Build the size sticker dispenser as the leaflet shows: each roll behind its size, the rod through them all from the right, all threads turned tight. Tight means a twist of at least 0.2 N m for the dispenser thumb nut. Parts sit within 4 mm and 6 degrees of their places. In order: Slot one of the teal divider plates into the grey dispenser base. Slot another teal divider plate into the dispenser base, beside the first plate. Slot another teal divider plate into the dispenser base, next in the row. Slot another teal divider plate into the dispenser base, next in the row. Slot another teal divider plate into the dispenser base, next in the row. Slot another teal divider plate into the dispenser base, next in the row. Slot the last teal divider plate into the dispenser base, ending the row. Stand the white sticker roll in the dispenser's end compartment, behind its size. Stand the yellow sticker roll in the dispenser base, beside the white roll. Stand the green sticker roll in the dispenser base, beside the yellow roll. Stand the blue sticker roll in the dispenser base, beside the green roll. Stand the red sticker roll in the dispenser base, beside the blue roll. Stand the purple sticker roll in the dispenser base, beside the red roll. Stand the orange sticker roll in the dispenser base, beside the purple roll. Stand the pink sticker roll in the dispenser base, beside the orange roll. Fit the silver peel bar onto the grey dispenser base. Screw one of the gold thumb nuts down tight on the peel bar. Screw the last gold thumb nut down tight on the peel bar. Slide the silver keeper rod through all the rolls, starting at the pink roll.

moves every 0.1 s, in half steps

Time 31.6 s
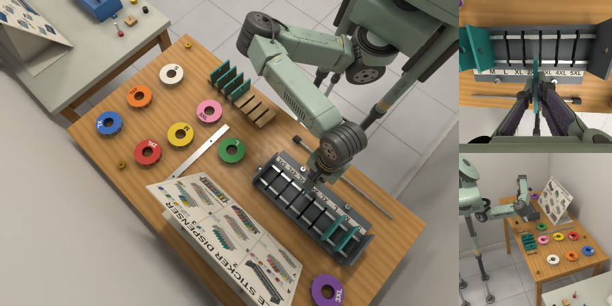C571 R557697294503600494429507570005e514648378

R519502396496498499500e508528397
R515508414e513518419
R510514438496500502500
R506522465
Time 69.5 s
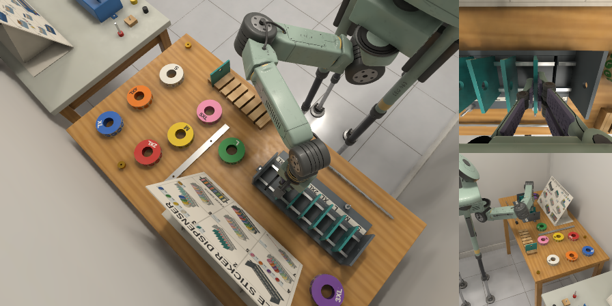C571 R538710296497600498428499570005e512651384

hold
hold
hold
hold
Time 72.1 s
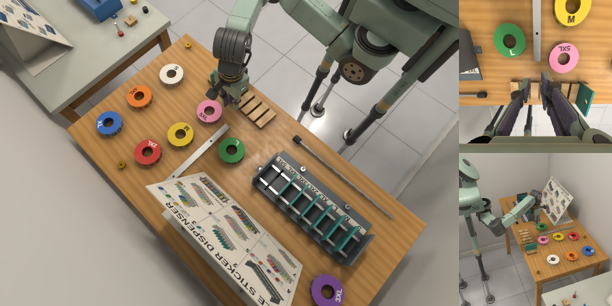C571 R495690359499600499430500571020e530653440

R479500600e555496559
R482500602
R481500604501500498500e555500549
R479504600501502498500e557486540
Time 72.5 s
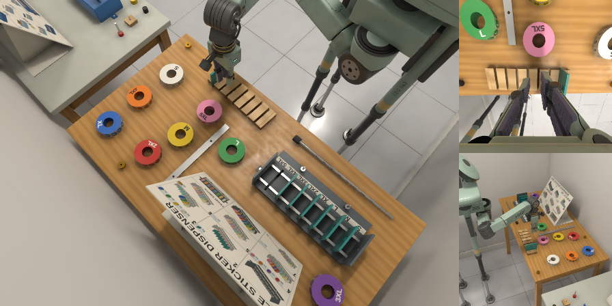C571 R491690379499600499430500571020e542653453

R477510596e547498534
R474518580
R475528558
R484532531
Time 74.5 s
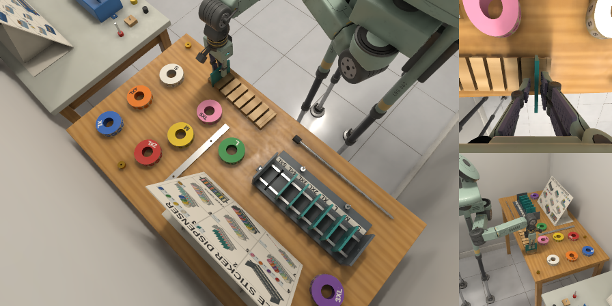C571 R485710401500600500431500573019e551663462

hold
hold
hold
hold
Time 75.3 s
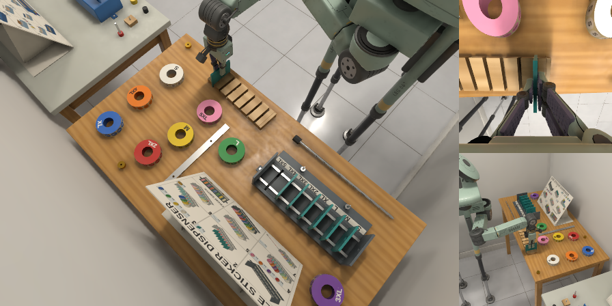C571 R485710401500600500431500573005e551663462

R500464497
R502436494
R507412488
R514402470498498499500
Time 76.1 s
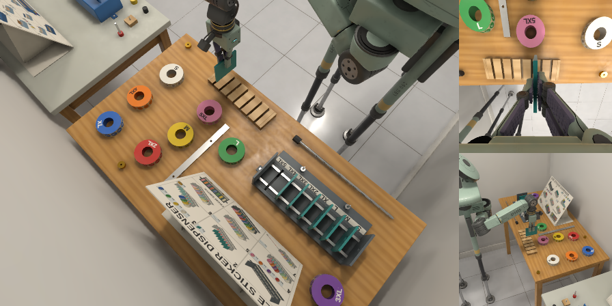C571 R492680386501600499430501572005e547647453

R545490400e461492465
R545500400496498499500e450508460
R545502400e454500456
R546500398e451498446
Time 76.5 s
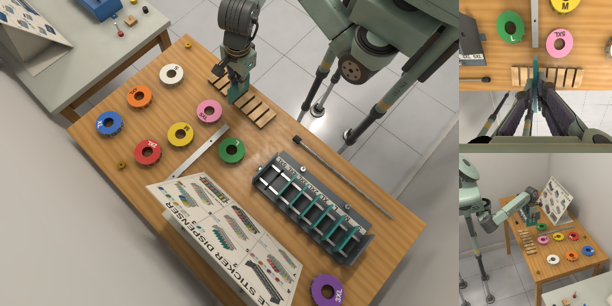C571 R501679366501600497430503571005e538645444

R546500398497498497500e445506438
R545502397e449500433
R544502401496498499500
R546500398
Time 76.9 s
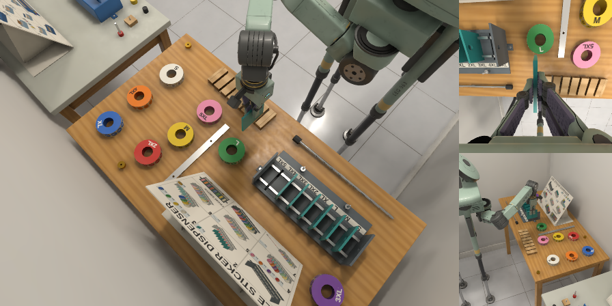C571 R513679341502600495429505570005e527644429

R545500400e469480422
R546502398496500499500e458506413
R544510401e461512413
R539536410496498499500
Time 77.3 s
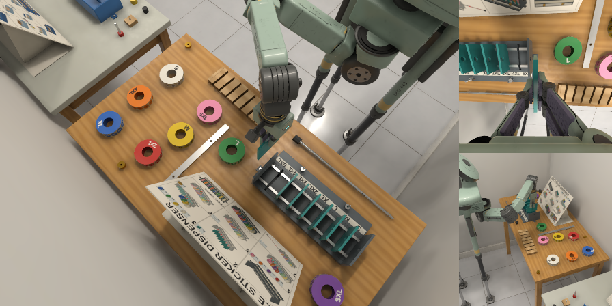C571 R523680318503600494429506570005e519642410

R533560426e470532436
R524578447496498499500e466560453
R515586463e472558471
R508568481e485536490
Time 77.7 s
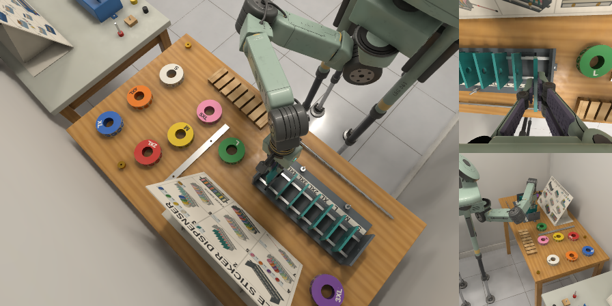C571 R529696306504600492428508569005e513652398

R504544493
R500522500
hold
hold
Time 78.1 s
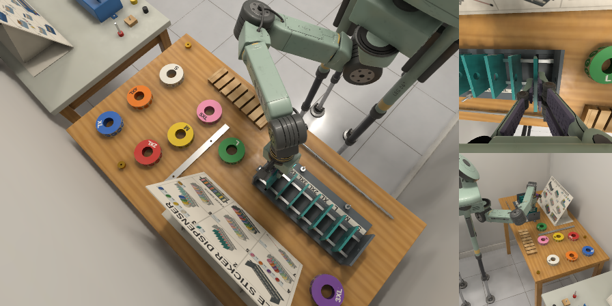C571 R530702305504600492428508569005e512654398

hold
hold
R499500502496500502500
R499500502493502505500
R499500502492502506500
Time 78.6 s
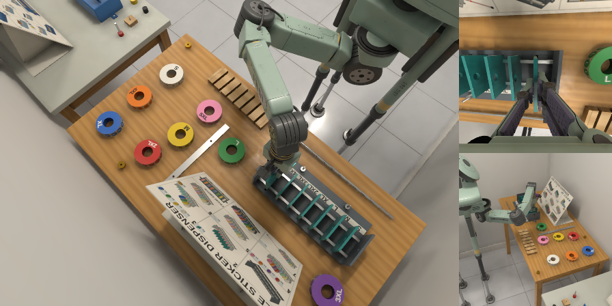C571 R529702305502599489428509569005e512655400

R500502503494502508500
R499506502
R500508500
R499510502
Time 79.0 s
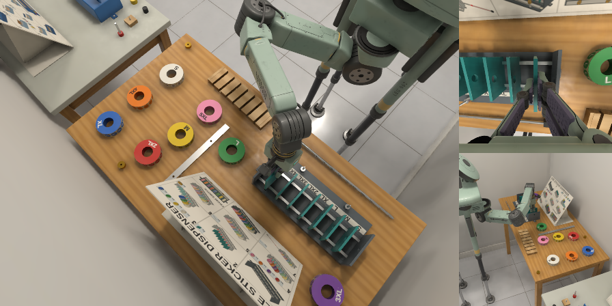C571 R529703305498599486429509569005e513655402

R499510502
R499510502
R500510500
R502508501500500503500
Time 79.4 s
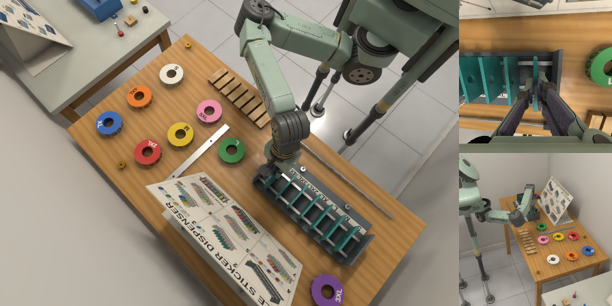C571 R529706305499599486429509569005e512656402

R504504501503500505500
R503502500505500504500
R503504497506500502500
R503506497509500502500
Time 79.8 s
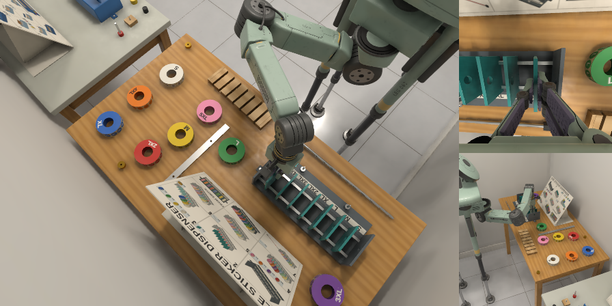C571 R530707305496599489428505570005e512654400

R501506496509500502500
R501508496507500501500
R501508496504500501500
R500508497
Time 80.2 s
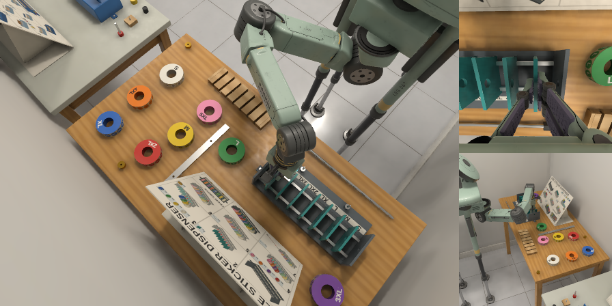C571 R530708304495600494428500570005e512653396

R500506500
R500504500
hold
hold
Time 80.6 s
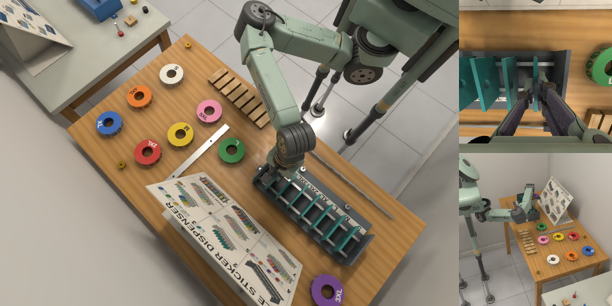C571 R530709304495600494428500570005e512653395

R500500500
hold
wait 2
R500500500500500500514
hold
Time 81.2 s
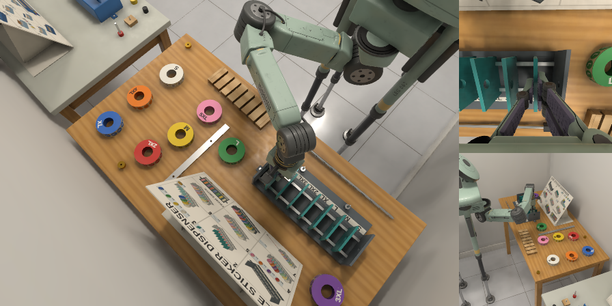C571 R530709304495600494428500570007e512653396

hold
hold
hold
hold
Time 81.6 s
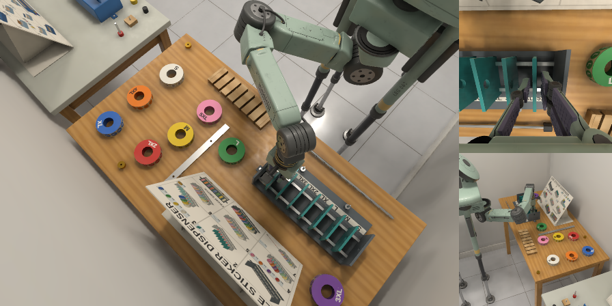C571 R530709304495600494428500570020e512653396

hold
hold
hold
R500488500
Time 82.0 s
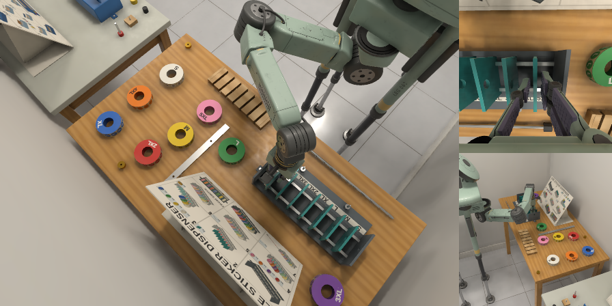C571 R530709304495600494428500570020e512653396

R500470500
R496444505502502501500
R487428512500506503500
R470432532499514507500
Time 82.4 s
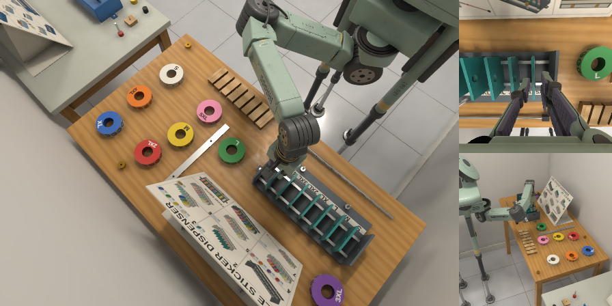C571 R529698305493600494430500571020e514648397

R452446554501522511540
R436468569500528516540
R427486577500532518540e520494572
R423496582501534517540e509524567
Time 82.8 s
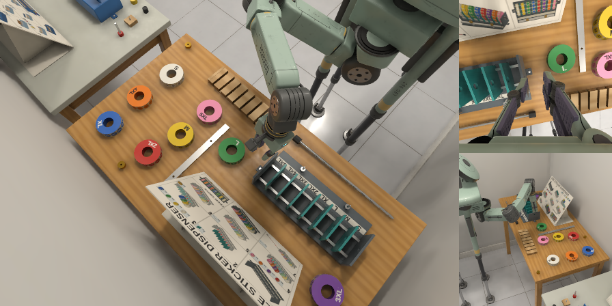C571 R516690319482598496446493584032e519643411

R423498582501534517540e511526564
R425502580501532517540e523508563
R424500585500532518540e530500564
R424500585500534518540e529500559
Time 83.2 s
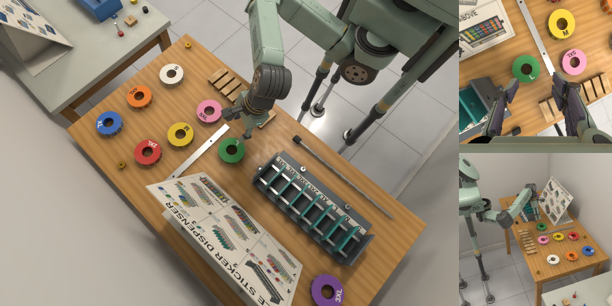C571 R499689338469595502470488595067e524647425

R426500582501534517539
R425500580501532517500
R425500580500532518500
R426500582500532518500
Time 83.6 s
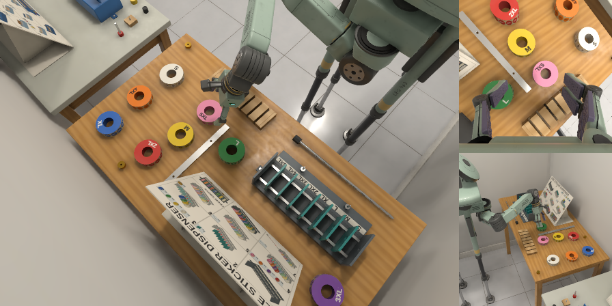C571 R482689356459590511496486599102e530647436

R425500583501532517500
R426500582501532517500
R426498582500534518500
R425498583500534518500
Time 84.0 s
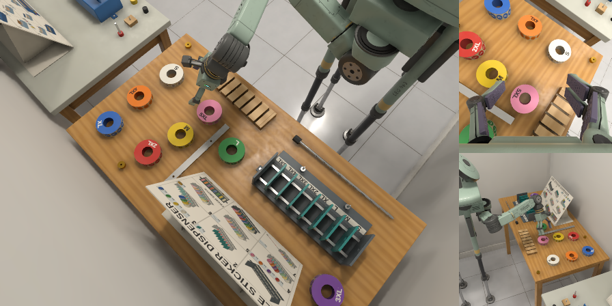C571 R468689372453586521519486597106e534647441

R423500582500532518500
R425504580500532518500
R426514582502534520500
R435538571502534520500
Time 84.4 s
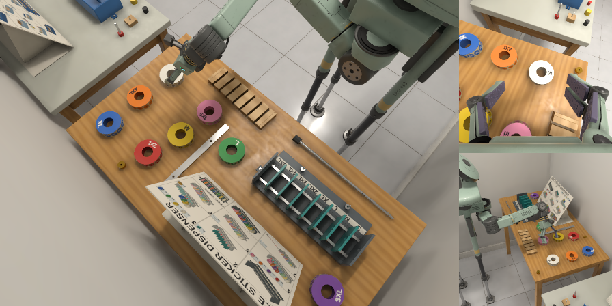C571 R449690393449578536548492587106e535649443

R444560560500534518500e480540499
R457570545500530518500
R469568531500524516500
R481554516501514508500
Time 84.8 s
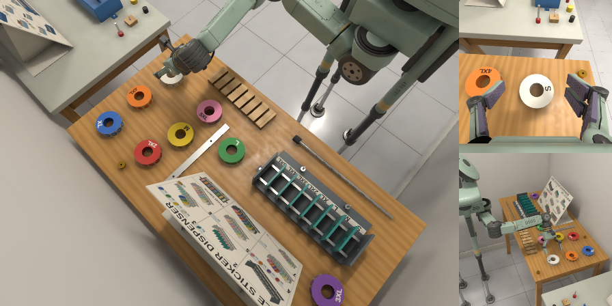C571 R439704404449572547567499574106e530657442

R493538505500506503500
R500520500
hold
hold
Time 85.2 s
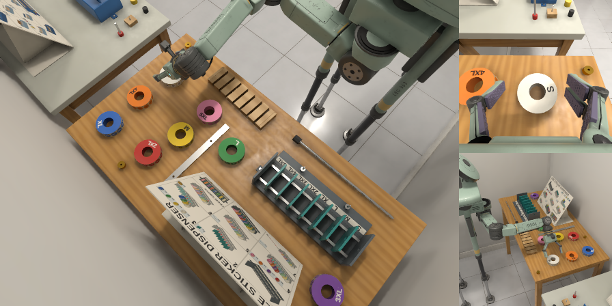C571 R438709404449571549569500572106e529660442

R500500500
R500502500
R500510503
R502520504
R502538504
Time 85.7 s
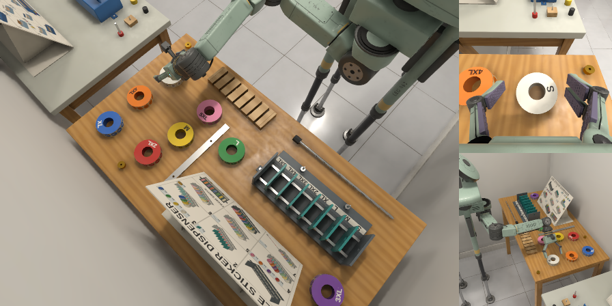C571 R438711405449571549569500572106e529661443

R502548504
R502542501
R500528500
R500514500
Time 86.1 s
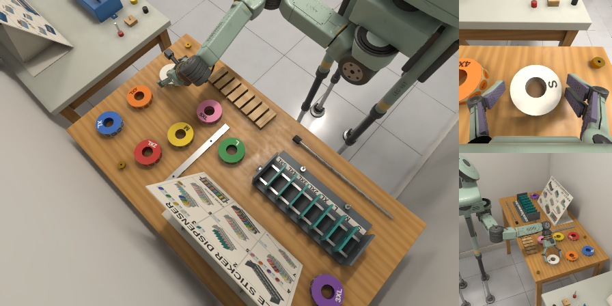C571 R438720405449571549569500572106e529665443

R500504500
hold
R500500500502500501460
R500500500502500501460
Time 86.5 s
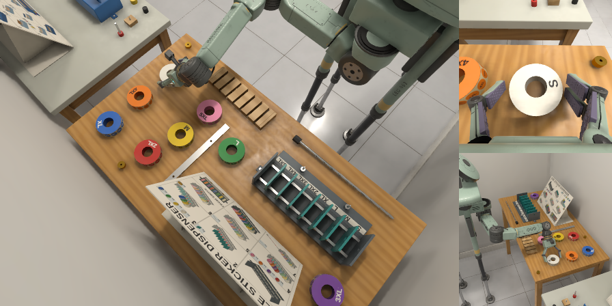C571 R438721405449570549569500572102e528665443

R500500500500500500460
R500498500500500500460
R500500500500500500460
R500500500500500500490
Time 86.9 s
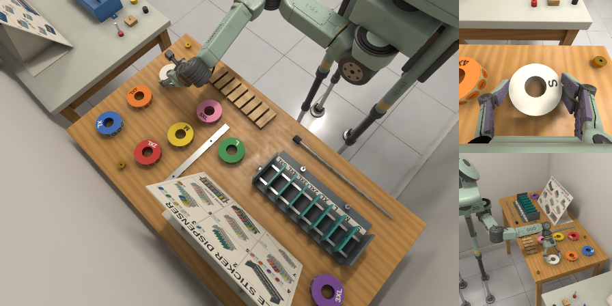C571 R438721405449570549569500572089e528665443

R500500500500500500490
R500500500500500500490
hold
hold
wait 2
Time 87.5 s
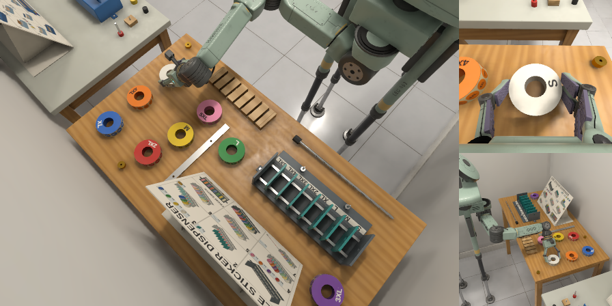C571 R438721405449570549569500572089e528665443

R500486500
R500472500497500500500
R503462497493502499500
R504466495485508496500
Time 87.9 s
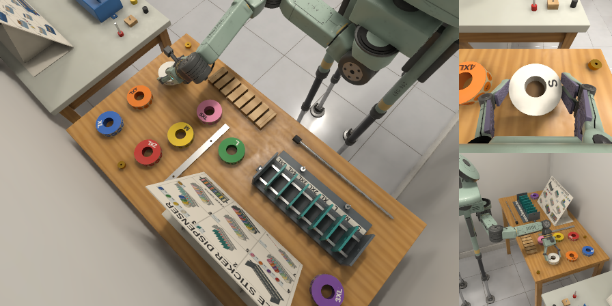C571 R439716405449572548570501572089e529663444

R505478488474514491500
R506490484461520488500
R508496481452524486500
R508496481449528486500
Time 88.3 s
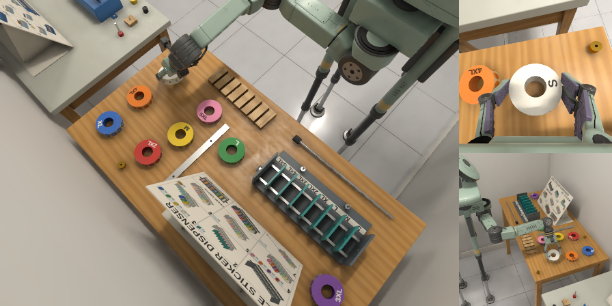C571 R440713403460585535578511562089e529666444

R510498479448528485500
R511498478448526485500
R511496478448528485500
R508494478448528485500
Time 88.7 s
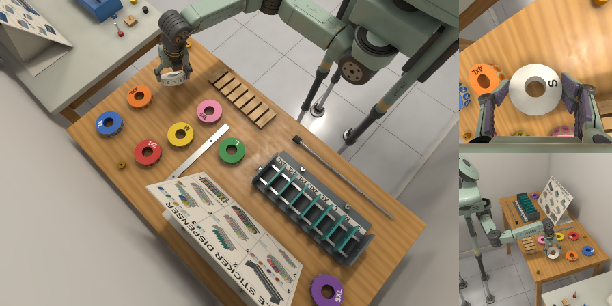C571 R442712397477597501592521533089e529673446

R508494478445528485500
R508494481448526485500
R510494479448528485500
R508494478446528486500
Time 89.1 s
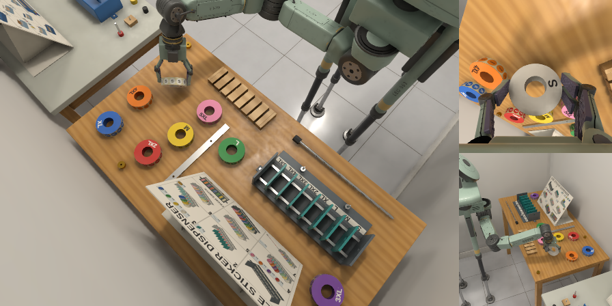C571 R444711392485593466598518504089e532683449

R507494480449526486500
R507494480449524486500
R506496484458520488500
R505498488468516491500
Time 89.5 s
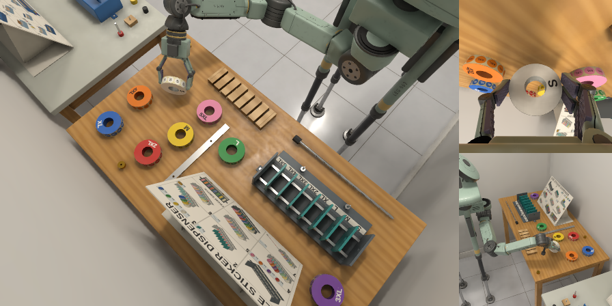C571 R446709388485576437598504481089e536695452

R504506493481510495500
R503514497491504498500
R501512498
hold
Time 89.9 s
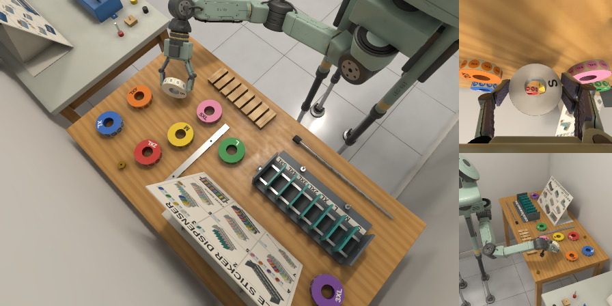C571 R446712387483570431597500476089e538700453

hold
R500508500
R500516500
R500518500
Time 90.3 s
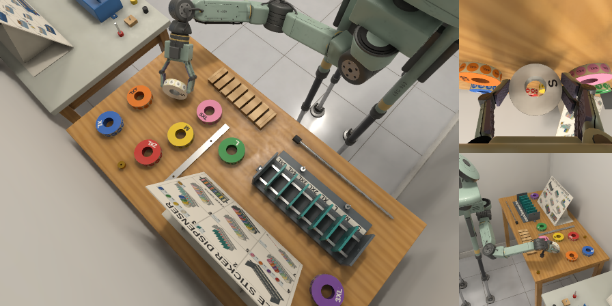C571 R446713387483571431597500477089e538701453

R500516500500500500517
R500510500
hold
hold
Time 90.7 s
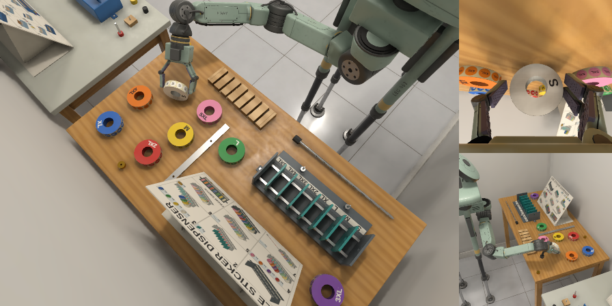C571 R446715387483571431597500477104e538702453

hold
hold
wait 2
R500488503
R502472507
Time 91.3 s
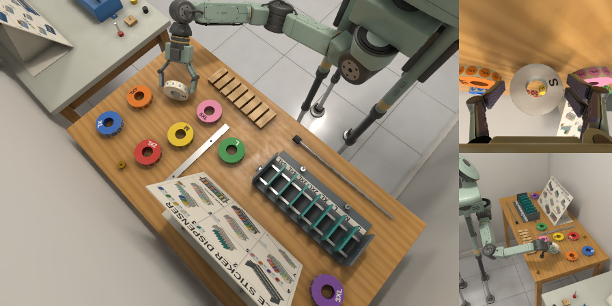C571 R446715387483571431597500477106e538702453

R504454508502496501500
R502448510506490502500
R502458504510478506500
R501476498517466511500
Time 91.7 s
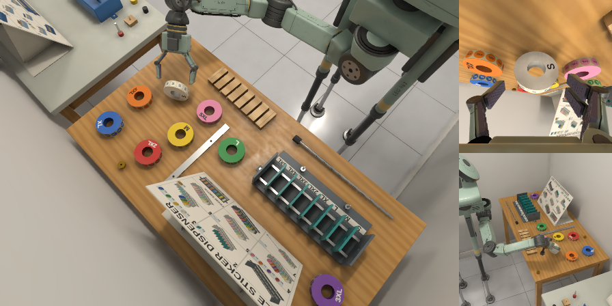C571 R447705389488573433599503485106e535694452

R500486494524454515500
R499488492528444516500
R501486490531440519500
R501486490533438520500
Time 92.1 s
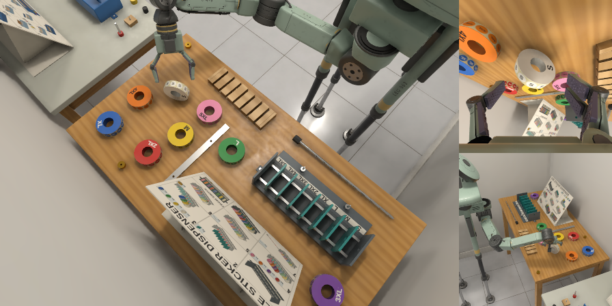C571 R447702387502585447595515527106e527683443

R499486492531438519500e474434457
R496486492531438519500e479420459
R498486493531438519500e487422463
R499486492531438519460e494432466
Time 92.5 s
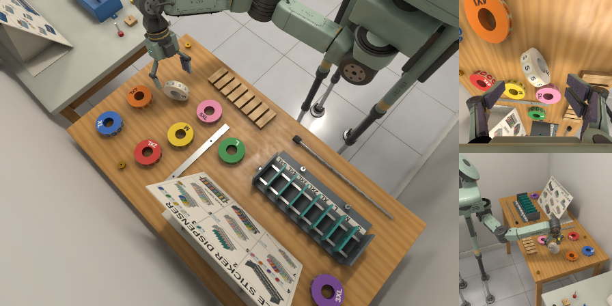C571 R447698386509595472569515571106e522667434

R498486493530440520460
R498486493527446518460
R497488495522456514460
R497494495518466510460
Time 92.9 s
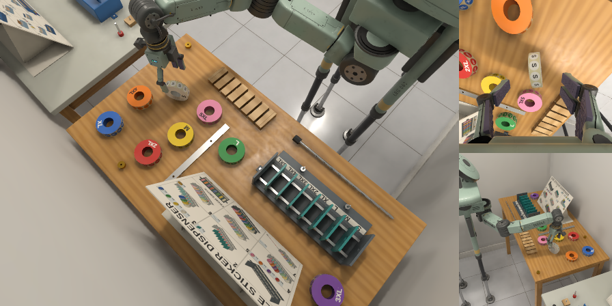C571 R446695384503600495532504595087e521659429

R498502499510480506460
R500508500505492504468
R500506500502498501500
hold
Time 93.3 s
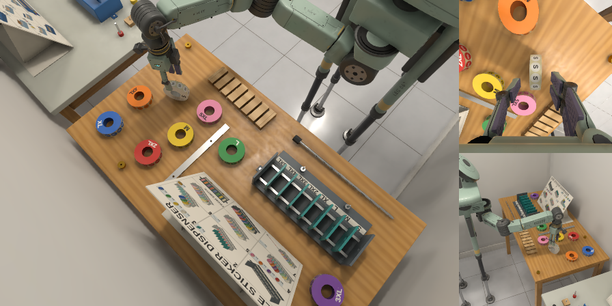C571 R446696384500600500523500597051e521658429

hold
hold
R502508501
R503516500500502500500
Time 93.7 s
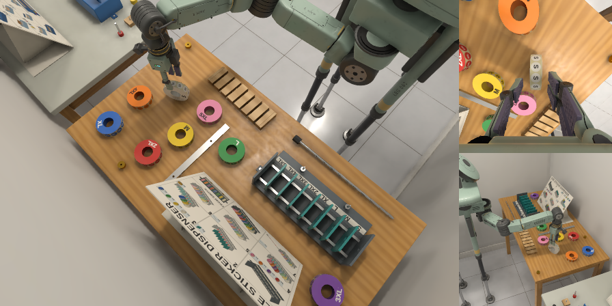C571 R446697384500600500523500597046e521658429

R501530498
R501538498
R500532500
R500522500
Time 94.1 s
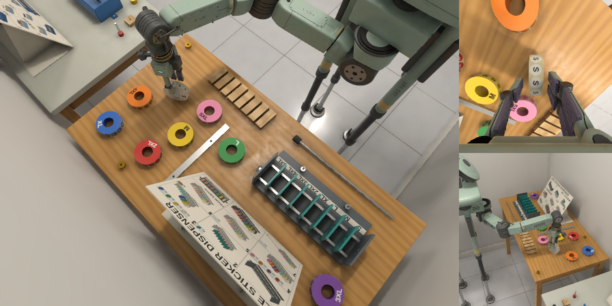C571 R446704384500600500523500597047e521662431

hold
hold
R500500500499500502460
R500500500499500502460
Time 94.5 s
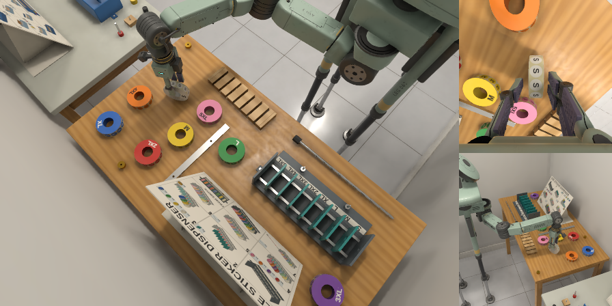C571 R446705384500600500523500597047e521662431

R500500500500500500460
R500500500500500500460
R500500500500500500465
hold
